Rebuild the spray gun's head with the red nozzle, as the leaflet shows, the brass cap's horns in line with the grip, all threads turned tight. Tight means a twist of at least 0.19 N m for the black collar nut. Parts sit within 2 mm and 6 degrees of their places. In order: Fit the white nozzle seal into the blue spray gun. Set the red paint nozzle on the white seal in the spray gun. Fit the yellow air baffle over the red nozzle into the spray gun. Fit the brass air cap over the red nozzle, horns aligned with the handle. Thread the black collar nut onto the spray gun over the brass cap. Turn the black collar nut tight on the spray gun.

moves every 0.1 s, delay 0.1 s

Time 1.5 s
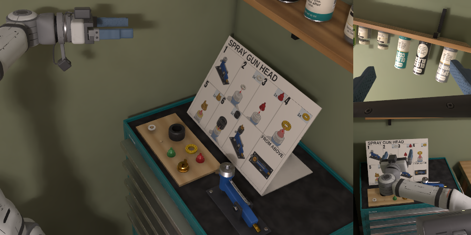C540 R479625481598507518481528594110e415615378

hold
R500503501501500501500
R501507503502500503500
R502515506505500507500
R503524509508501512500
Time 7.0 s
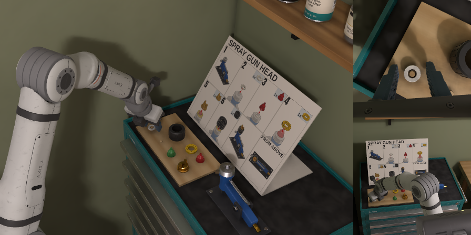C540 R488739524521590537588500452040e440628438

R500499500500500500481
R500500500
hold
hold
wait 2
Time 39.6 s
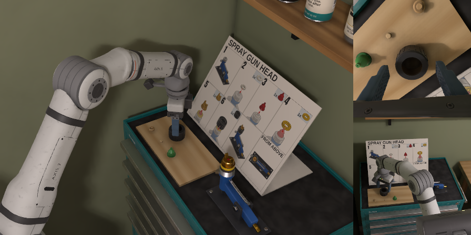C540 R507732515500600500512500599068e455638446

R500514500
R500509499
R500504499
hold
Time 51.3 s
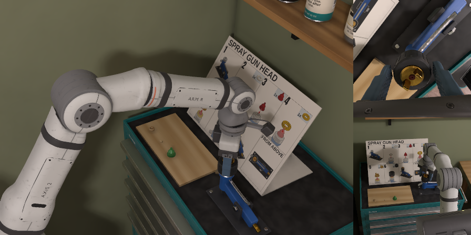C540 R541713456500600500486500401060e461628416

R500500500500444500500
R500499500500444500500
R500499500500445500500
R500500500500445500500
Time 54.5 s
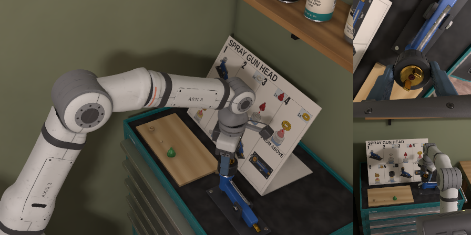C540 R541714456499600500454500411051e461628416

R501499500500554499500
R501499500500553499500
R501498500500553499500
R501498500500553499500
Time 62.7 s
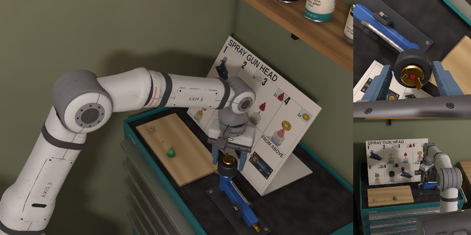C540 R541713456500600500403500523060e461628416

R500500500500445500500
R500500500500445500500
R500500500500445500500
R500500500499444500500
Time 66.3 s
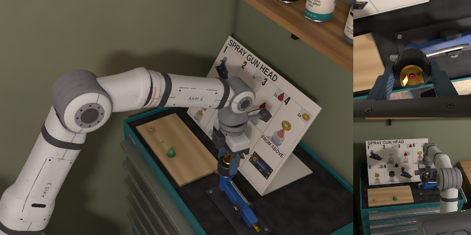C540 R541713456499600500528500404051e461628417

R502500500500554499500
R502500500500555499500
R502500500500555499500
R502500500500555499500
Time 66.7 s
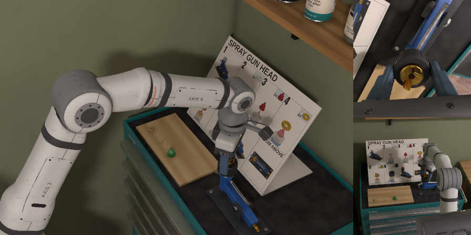C540 R541713456499600500450500414051e461628416

R502499500500555499500
R502499500500555499500
R501499500500555499500
R501499499500555499500
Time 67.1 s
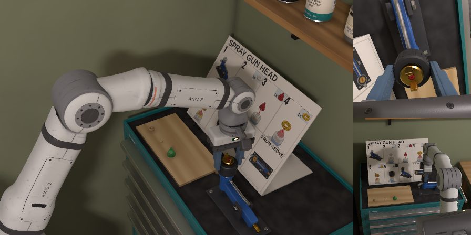C540 R541713456499600500403499478051e461628416

R501499499500552499500
R501499499500543499500
R501499499500532499500
R501499500500518500500
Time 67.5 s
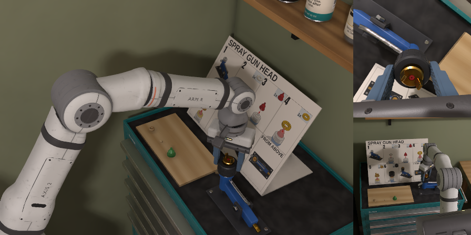C540 R541713456500600500410500545051e461628416

hold
hold
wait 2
R501500500500503499517
hold
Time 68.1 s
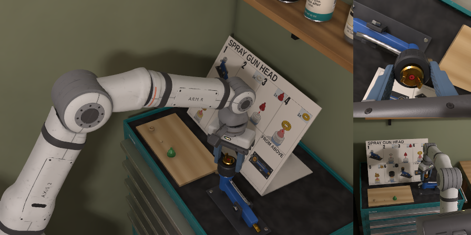C540 R541713456499600500414499552051e461628416

hold
hold
hold
hold
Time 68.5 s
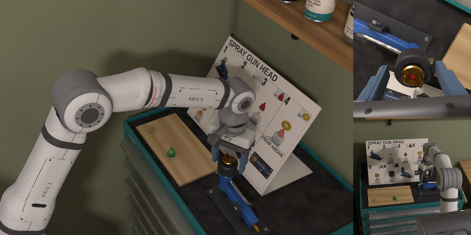C540 R541713456500600500416500554068e461628416

R500495500
R500488500
R498478499501500499500
R496468498502500496500
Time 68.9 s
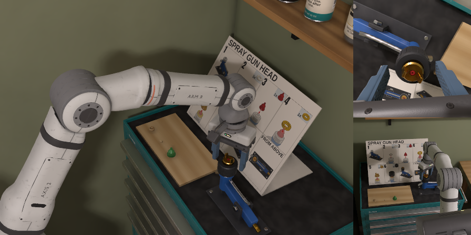C540 R541710456500600500416500554068e460628416

R491464495504500492500
R484468492506500488500
R479473489507500486500
R477476488507500486500
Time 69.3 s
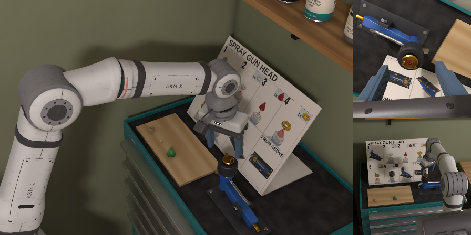C540 R536696454514599507416508554068e449621410

R479480489506500488500
R484486492504500492500
R491492495503500495500
hold
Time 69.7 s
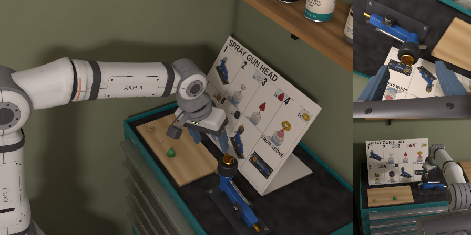C540 R528688450530594515418517555068e430615401

R499499500
hold
hold
hold
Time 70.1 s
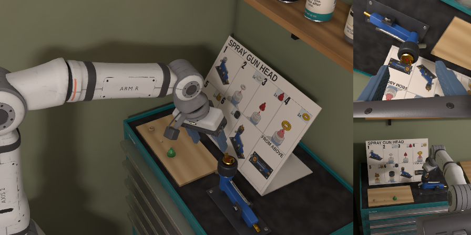C540 R528688450531594516419517555068e428615399

hold
hold
hold
hold
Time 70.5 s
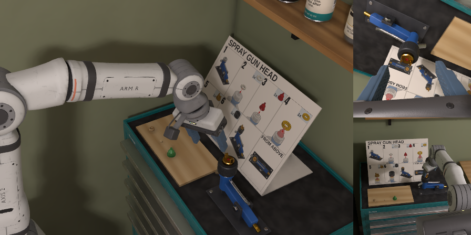C540 R528688450531594516419517555068e428615399

hold
hold
hold
hold
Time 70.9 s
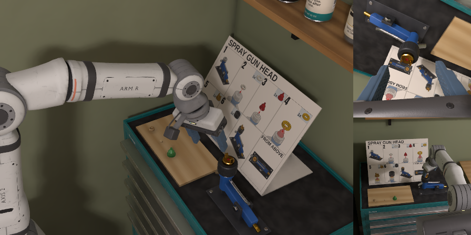C540 R528688450531594516419517555068e428615399

done
